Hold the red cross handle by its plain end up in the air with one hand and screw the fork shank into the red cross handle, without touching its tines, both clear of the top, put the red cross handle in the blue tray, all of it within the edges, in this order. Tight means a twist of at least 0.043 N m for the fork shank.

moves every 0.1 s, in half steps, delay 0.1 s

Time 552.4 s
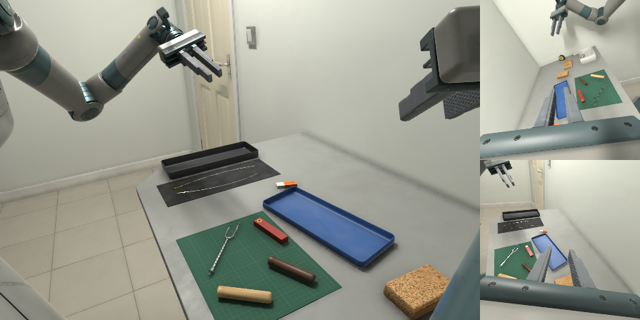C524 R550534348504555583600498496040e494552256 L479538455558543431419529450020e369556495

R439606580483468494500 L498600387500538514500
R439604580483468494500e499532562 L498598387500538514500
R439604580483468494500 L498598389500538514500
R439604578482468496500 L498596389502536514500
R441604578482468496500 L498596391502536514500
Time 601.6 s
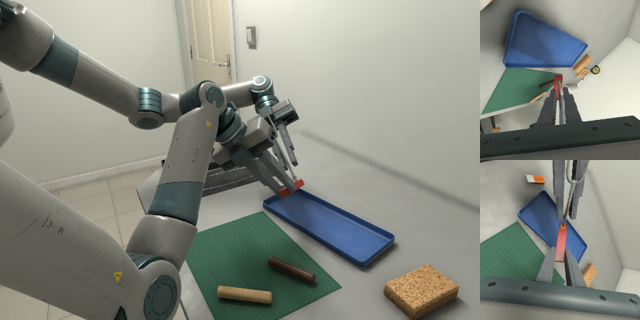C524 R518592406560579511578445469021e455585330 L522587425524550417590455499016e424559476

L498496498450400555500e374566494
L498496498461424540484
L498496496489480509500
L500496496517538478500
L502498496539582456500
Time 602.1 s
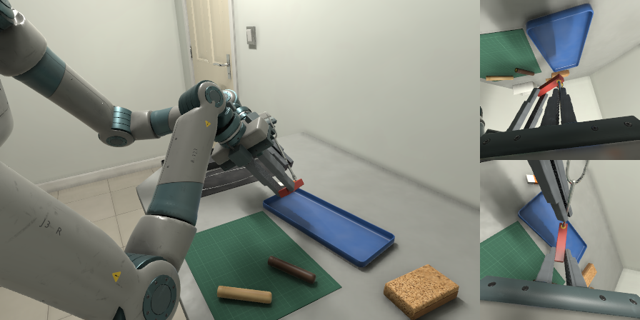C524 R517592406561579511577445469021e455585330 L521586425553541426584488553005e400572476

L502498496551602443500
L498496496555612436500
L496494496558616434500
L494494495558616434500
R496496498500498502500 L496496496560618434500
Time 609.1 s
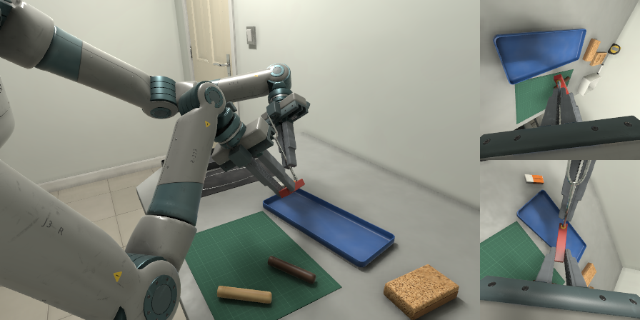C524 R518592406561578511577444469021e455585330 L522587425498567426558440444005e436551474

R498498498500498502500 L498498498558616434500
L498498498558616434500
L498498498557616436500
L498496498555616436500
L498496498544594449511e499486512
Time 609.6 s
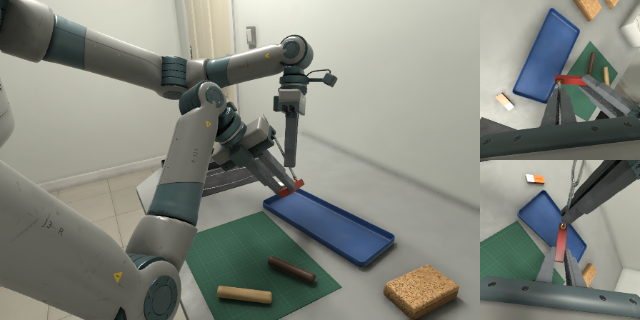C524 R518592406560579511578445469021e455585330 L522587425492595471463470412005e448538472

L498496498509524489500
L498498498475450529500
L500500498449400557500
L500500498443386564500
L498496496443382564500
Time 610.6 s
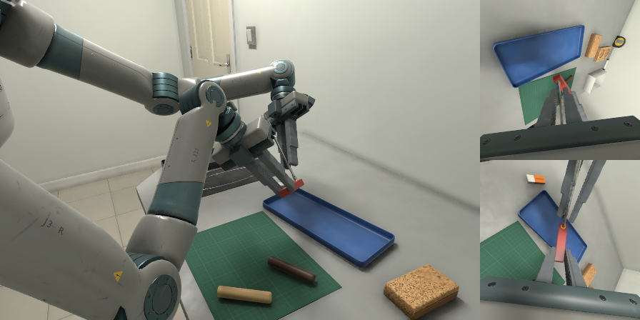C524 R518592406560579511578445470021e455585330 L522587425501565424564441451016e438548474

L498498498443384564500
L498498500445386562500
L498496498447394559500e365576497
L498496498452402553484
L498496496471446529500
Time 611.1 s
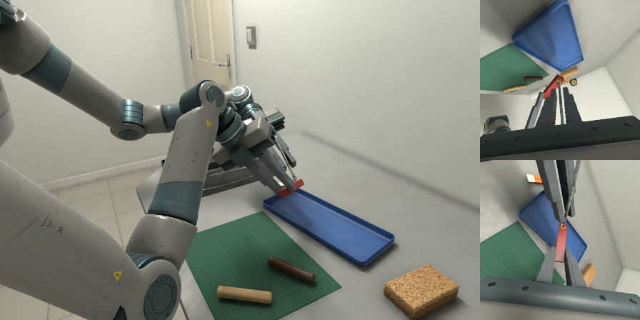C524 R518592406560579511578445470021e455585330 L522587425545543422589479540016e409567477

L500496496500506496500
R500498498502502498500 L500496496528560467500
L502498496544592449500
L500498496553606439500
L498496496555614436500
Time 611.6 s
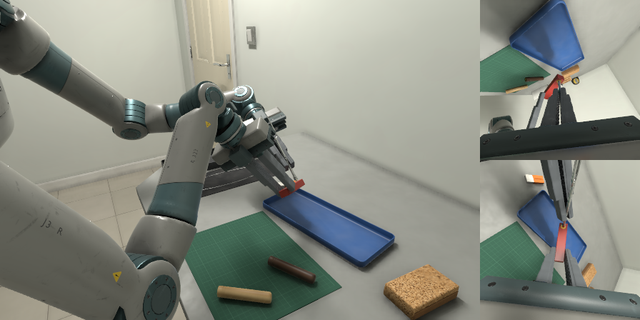C524 R518592406561578511577444469021e455585330 L522587425534545417592467520005e411567477

R496496498500498502500 L496494496558616434500
L494494495558616434500
L496496498558616434500e608418470
L496496498558618434500
L498498498558618434500
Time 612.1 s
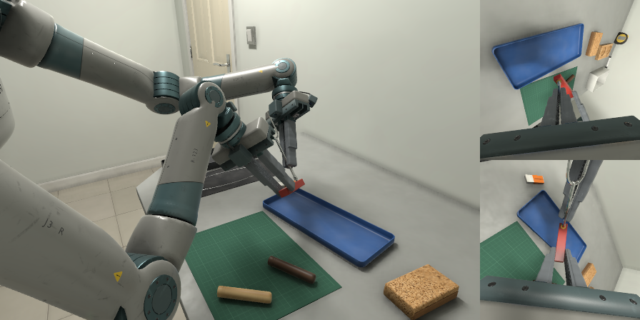C524 R518592406561579511577445469021e455585331 L522587425494573431544441433005e439548474

L496498498558618434500
L496498498557616436500
L498498498557616436500
L498496496553610439500
L498496496537578458500
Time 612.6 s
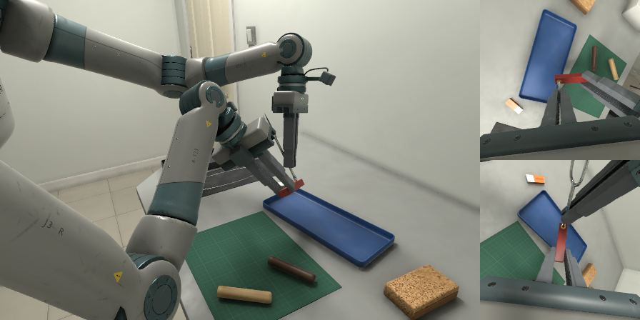C524 R518592406560579511578445469021e455585331 L522587425496598478448480417005e448537473

hold
hold
hold
hold
L498498496481462522511
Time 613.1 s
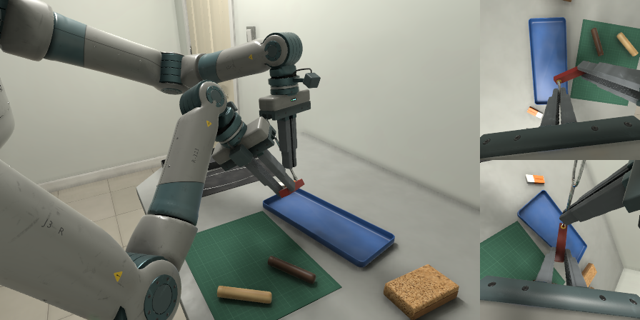C524 R518592406560579511578445469021e455585331 L522587425506599490427497431005e447535475

L498498496463422544500
L498498498447392561500e509526469
L498498498443384564500
L496498498443382564500
L498498498445384564500
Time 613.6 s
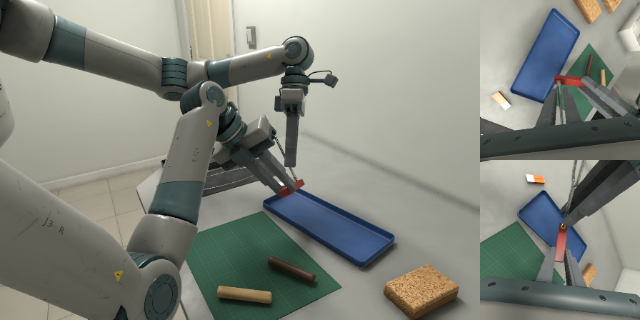C524 R518592406560579511578445470021e455585331 L522587425488590457487456411016e448538472

L498498498445384564500
L498498498444384566500
L498498498442384566500
L498498498443384564500e384594515
L498498500443384564500
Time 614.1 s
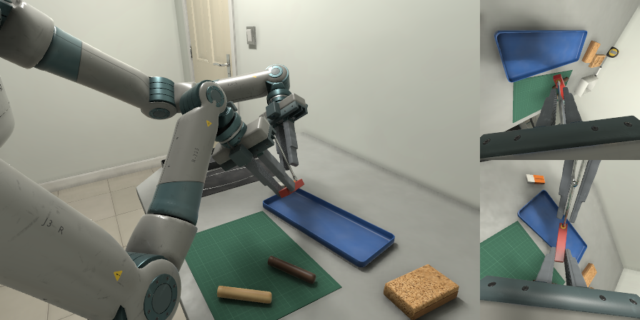C524 R518592406560579511578445470021e455585331 L522587425507560420575444465016e435551474

L498498500443384564500
L498496498447392561500
L498496498450400555500e376564492
L498494496466434534484
L498498496496494502500
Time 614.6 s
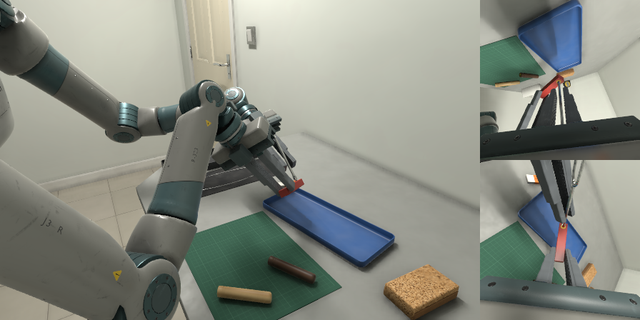C524 R518592406560579511578445470021e455585331 L522587425551541425585487551016e405569477

L500498496523548472500
L502498496542588450500
L500498496551604441500
L498496496555614436500
L496494496558616434500
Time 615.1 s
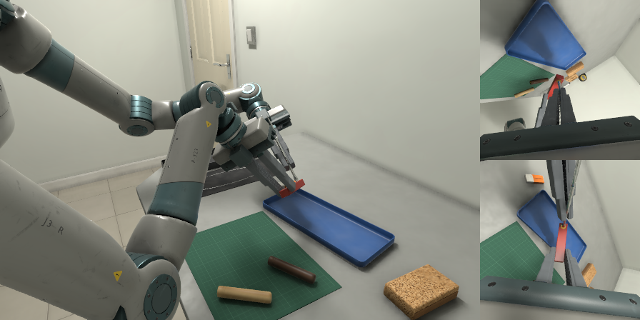C524 R518592406561579511577445469021e455585330 L522587425527548416591459506004e416564476

L496496496558616434500
L496496496560616434500
L496498498558616434500e590426472
L498496498558618434500
L498498498558618434500
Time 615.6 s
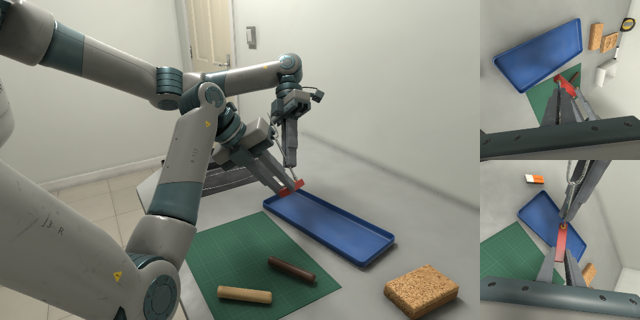C524 R518592406561579511577445469021e455585330 L522587425490578438530443424005e442545473

L498498498558618434500
L498498498558616434500
L498498498553610437512
L498498498525554471500
L498498496486478515500
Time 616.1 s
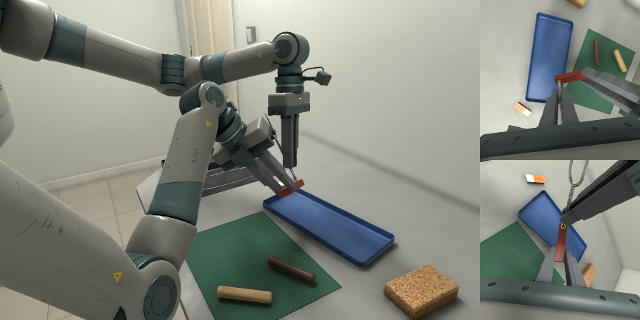C524 R518592406560579511578445469021e455585330 L522587425501599484438488423017e448536474

L500498498456416547500
R500500498 L500498496445388562500e501532476
L496498498442382566500
L496496496442382566500
L496496498443384564500
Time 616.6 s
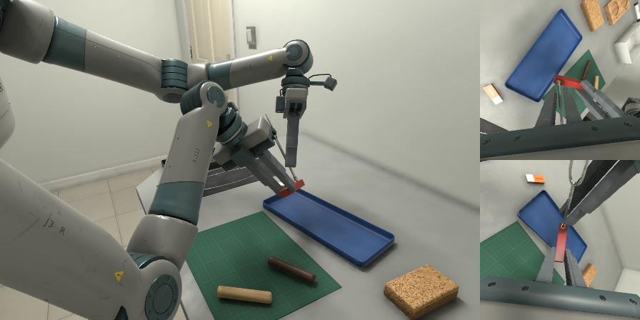C524 R518592406560579511578445469021e455585331 L522587425488586450504450413017e447540471

L498498498443384564500
L498498498443384564500
L498498498442384566500e388592516
L498498498442384566500
L498498498443384564500
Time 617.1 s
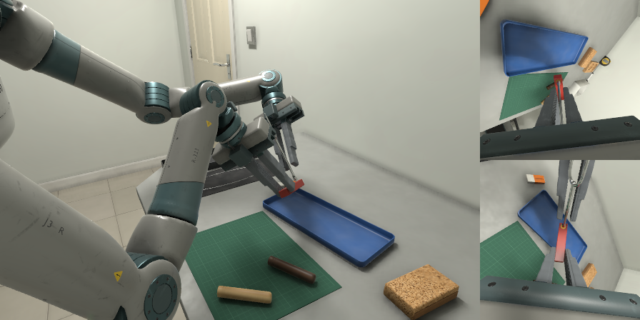C524 R518592406560579511578445470021e455585331 L522587425514555418583448479017e430555475

L498498498447390561500
L498496498450400555500e374564494
L498496498461424540484
L498496496489482509500
L500496498517538478500
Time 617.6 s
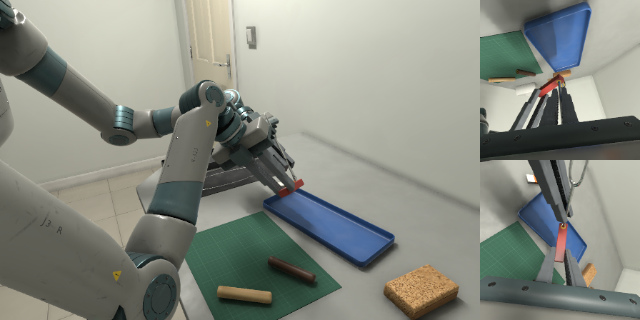C524 R518592406560579511578445470021e455585331 L522587425554541427582491556005e402571476

L502498496539582454500
L502498496551602443500
L498496496555612436500
L496494496558616434500
L496494496558616434500e636408475
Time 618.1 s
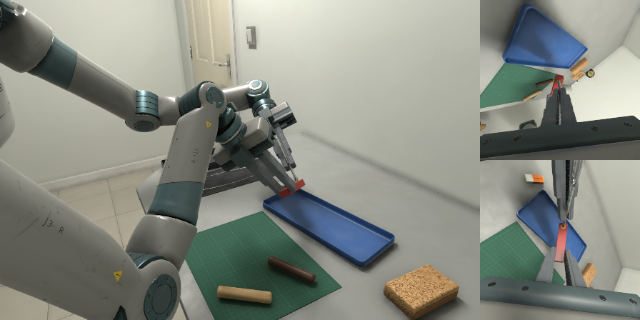C524 R518592406561579510577444469021e455585330 L522587425519552417587452490005e421561476

L496494498558618434500
L496496498558618434500
L496496498558618434500
L498496498558618434500
L498496498558618434500
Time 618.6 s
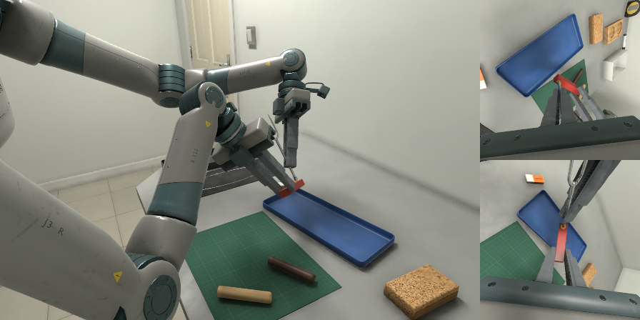C524 R518592406561579511577445469021e455585330 L522587425489583445514447417005e444543472

L498498498557616436500
L498498498555616436511e498480516
L498498498532568463500
L498498498493492505500
L500498498461424542500
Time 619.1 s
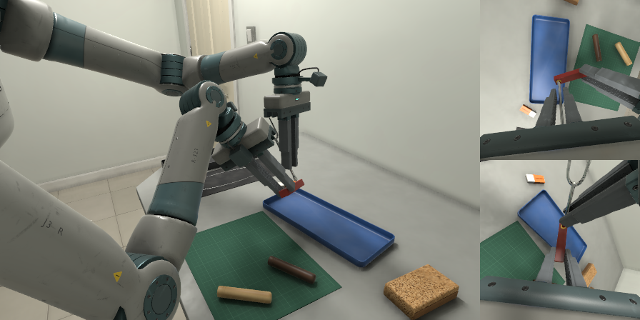C524 R518592406560579511578445469021e455585331 L522587425502599485436490424016e447536474

L500498498445392560500
L498498498442384566500
L496496496442384566500
L496496496442384566500
L498496498445384564500
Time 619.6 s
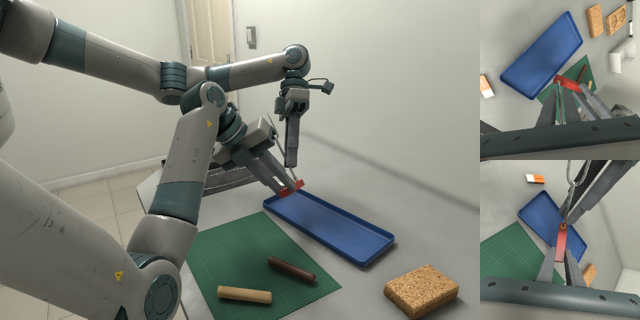C524 R518592406560579511578445470021e455585331 L522587425489581443519445419016e446541472

L498498500445384564500e412584514
L498500500443384564500
L498498498442384566500
L498498498442382566500
L498496498445388562500
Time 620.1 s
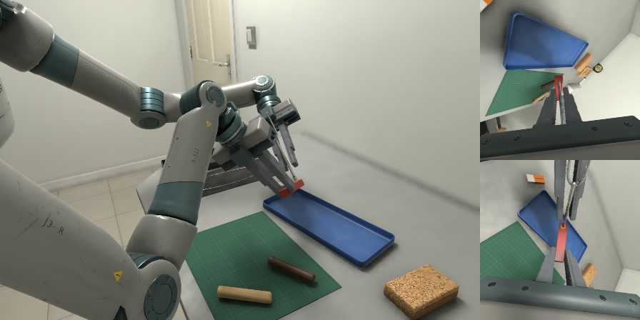C524 R518592406560579511578445470021e455585331 L522587425521551417589454494016e426559475

L496498498449398557500
L498496496455410547500e390554490
L498496496468440531500
L498496496482468516500
hold
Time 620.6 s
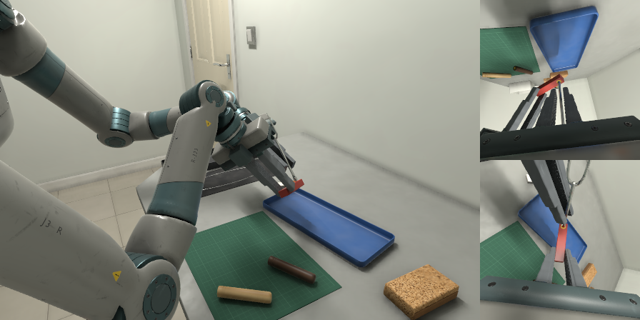C524 R518592406560579511578445469021e455585331 L522587425558540429578496562016e399572476

hold
hold
L498498496516530482484
L500498496530560465500
L502496496544588451500
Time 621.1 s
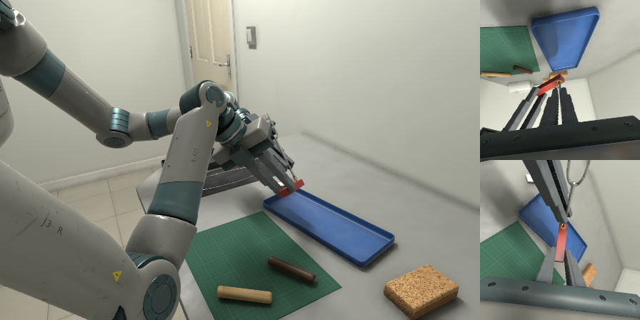C524 R518592406560579511578445469021e455585331 L522587425555540427582491557005e399572476

L502498496551602443500
L500496496555610438500
L498496496558616434500e649410482
L496496496558616434500
L496496496560618434500
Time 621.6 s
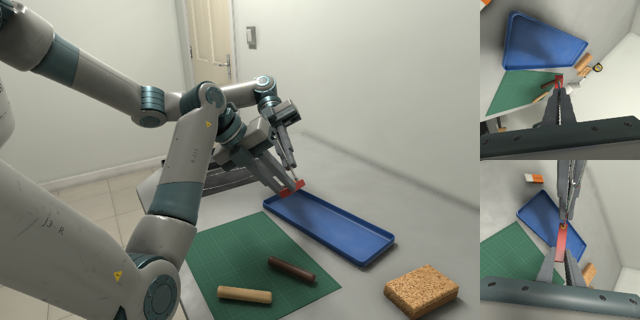C524 R518592406561579510577444469021e455585330 L522587425512556418581447475005e426558476

L496496496560616434500
L496496498558618434500
L498498498558618434500
L498498498558618434500
L498498498558618434500
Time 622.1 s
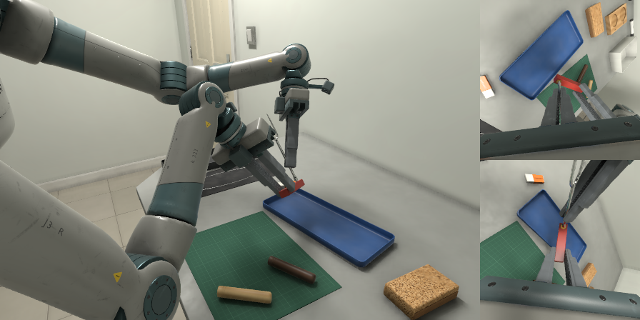C524 R518592406561579511577445469021e455585330 L522587425488587453498452412005e446541472

L498498498555616436500e503478512
L498498496537580456512
L498498498502506496500
L498498498468436535500
L500498498449396559500
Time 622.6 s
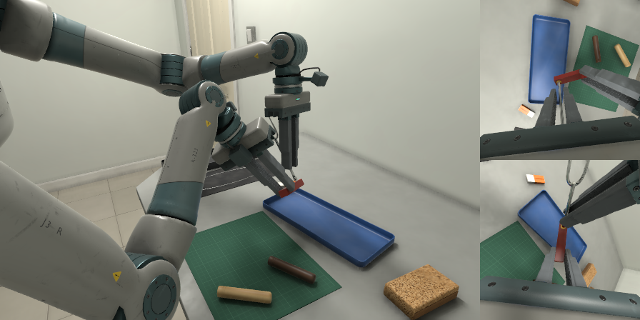C524 R517592406560579511578445469021e455585331 L522587425499598482442484420017e447536474

L498498498442386566500
L498496496442384566500
L496498496443384564500
L498498498445382564500
L498498500445384564500e416582515
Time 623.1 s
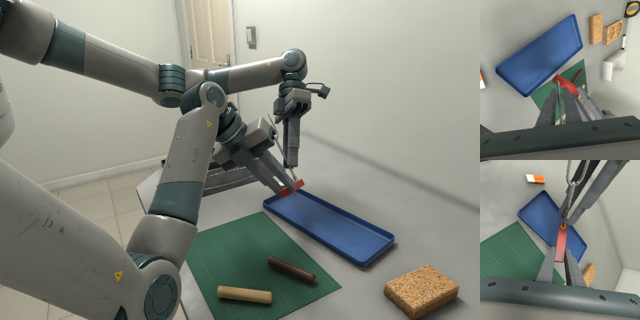C524 R518592406560579511578445470021e455585331 L522587424491576436534442426017e445543472

L498498500442384566500
L498498498443384564500
L498498498443382564500
L498496498445386562500
L498496498447396557500e368570495
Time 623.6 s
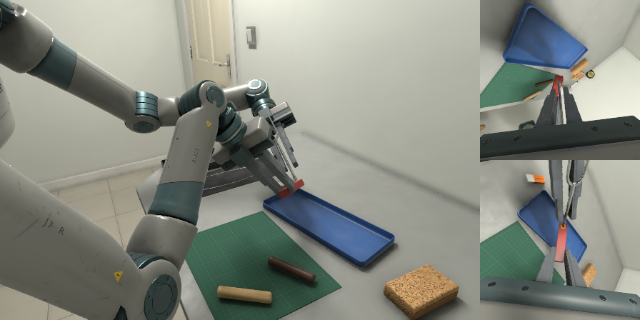C524 R518592406560579511578445470021e455585331 L522587425529548417592461510017e421562476

L498496498452408549484
L498496496477458522500
L498496496507516491500
L502496496532568463500
L502498496546596447500
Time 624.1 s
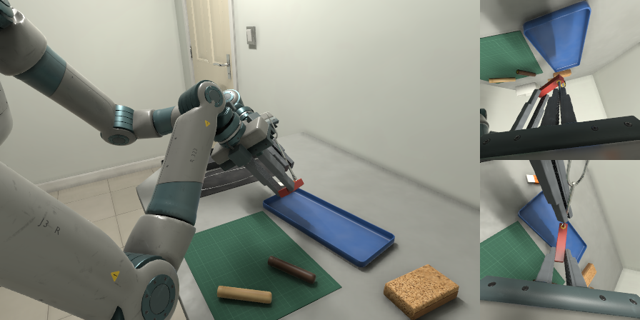C524 R517592406561579511577445469021e455585330 L522587425549541424587484547005e402571476

L500496496553610437500
L496494496556616434500e649414484
L496494496558616434500
L496496496558616434500
L496496498558618434500
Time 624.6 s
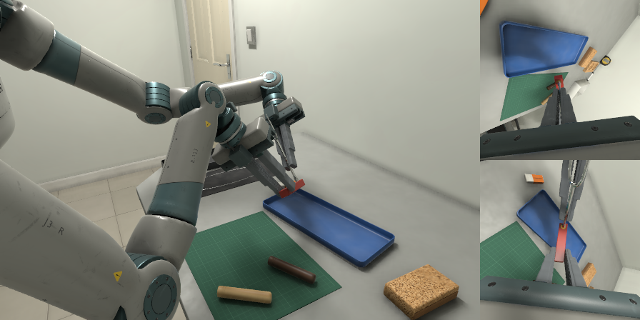C524 R518592406561579510577444469021e455585331 L522587425505561421572443461005e431555475

L496496498558618434500
L498496498558618434500
L498496498557616436500
L498496498557616436500
L498498498555616436500
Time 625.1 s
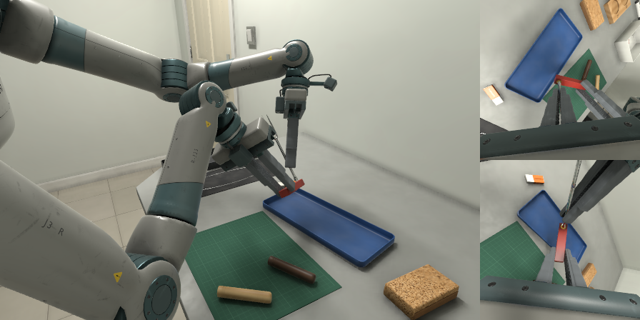C524 R518592406561579511577445469021e455585331 L522587425489591461482460410005e447539472

L498498498544594449511e496486514
L498498498509524489500
L498496498475450529500
L500498498450400555500
L498498498443386564500
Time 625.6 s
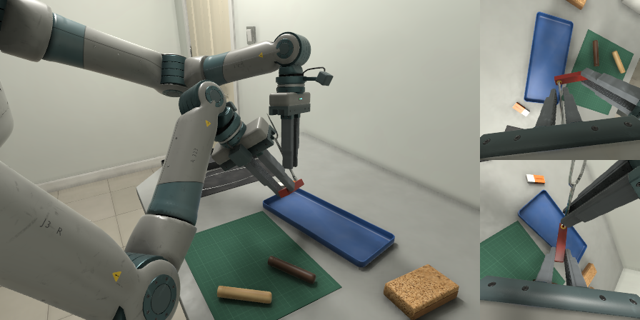C524 R518592406560579511578445470021e455585331 L522587425494597476453476415016e448536473

L498498496442382566500
L496496496442384566500
L496498496445384564500e443566508
L498498498445384564500
L498498500445384564500
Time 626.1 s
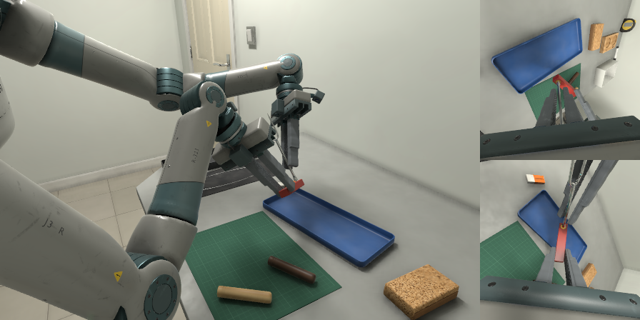C524 R518592406560579511578445470021e455585331 L522587424495571430549441436016e442545472

L498498500443382564500
L498498500443382564500
L498498498443386564500e357590502
L498496498447394559500
L498496496452404553484
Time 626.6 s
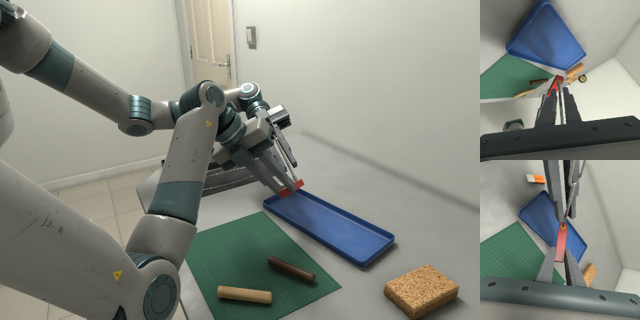C524 R518592406560579511578445470021e455585331 L522587425537545419592470525016e416564476

L498494496473446529500
L498496496500506496500
L500496496526558467500
L502498496544592449500
L500498496551608439500
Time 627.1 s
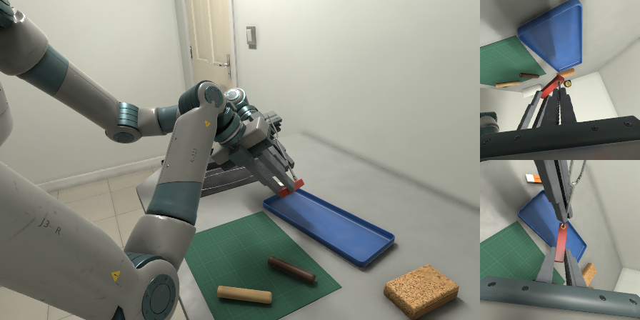C524 R518592406561579511577444469021e455585331 L522587425543543421590477537005e406569476

L498496496556614434500
L496494496558616434500
L496494496558616434500e628410472
L496496496558618434500
L496498496558618434500
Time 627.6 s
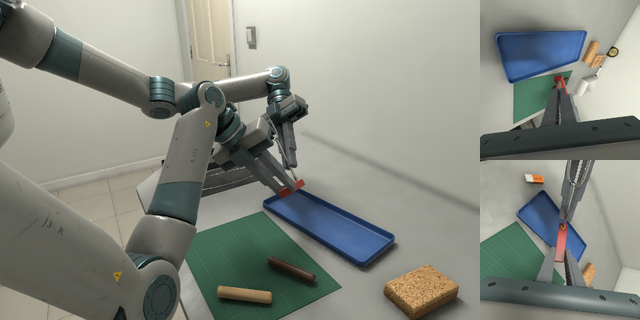C524 R518592406561579510577444469021e455585330 L522587425500566425561441447005e435551474

L498496498558618434500
L496496498557616436500
L498496498557616436500
L498498498557616436500
L498498498553612439500
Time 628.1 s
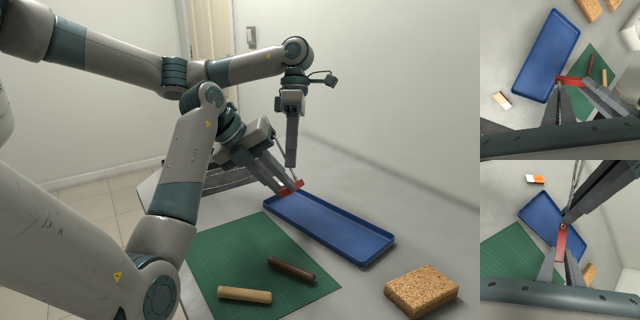C524 R518592406560579511577445469021e455585331 L522587425492595469467468411005e448538472

L498498498537578458500e492492513
hold
hold
L498498496500502500500
L498498496
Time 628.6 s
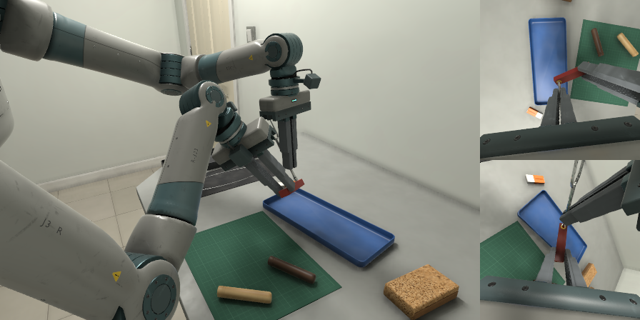C524 R518592406560579511578445469021e455585331 L522587425506599490427497431005e447535475

hold
L498496496498494504512
L498498498481460522500
L498498498463422542500
L498498498449394559500
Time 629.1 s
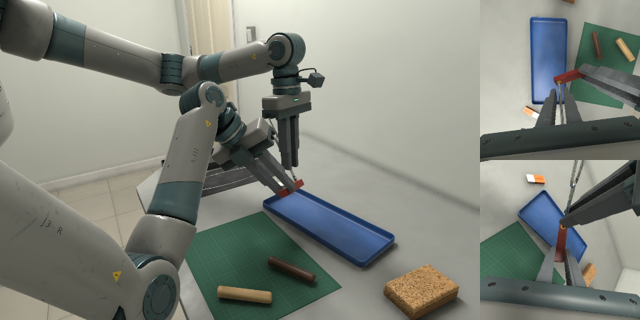C524 R518592406560579511578445470021e455585331 L522587425501599485436489424017e447536474

L498498498445386564500
L498498498443384564500
L498498498443384564500
L498498498443384564500
L498498498445384564500e426576514
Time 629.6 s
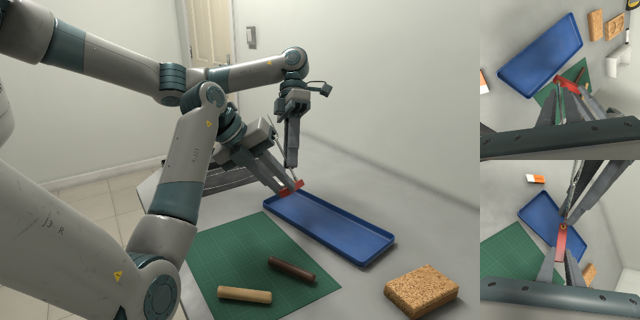C524 R518592406560579511578445470021e455585331 L522587424490579439527443422017e445542472

L498498498445384564500
L498498498445384564500
L498498500443384564500
L498498500443384564500e359588504
L498496498445392560500
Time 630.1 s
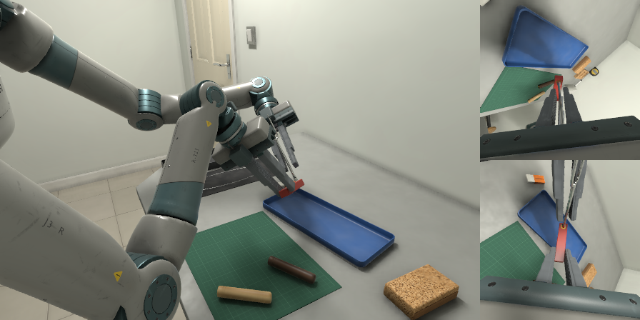C524 R518592406560579511578445470021e455585331 L522587425525550417591458502017e423560476

L498496496450400555500
L498496496466434534484
L498496496496494502500
L500496498523550472500
L502496496542588450500
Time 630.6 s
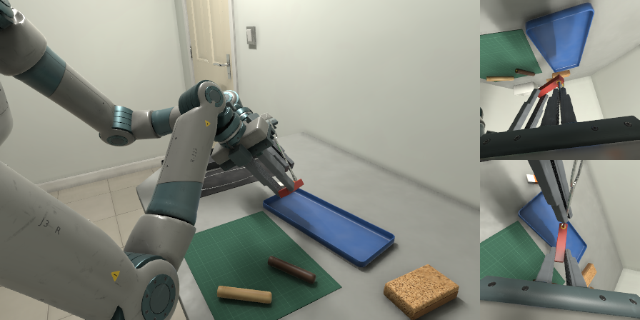C524 R517592406561579511578445470021e455585330 L522587425552541425585487551005e401571476

L500498496551604441500e642432494
L498496496555614436500
L496494496558616434500
L496494496558618434500
L496494498558618434500
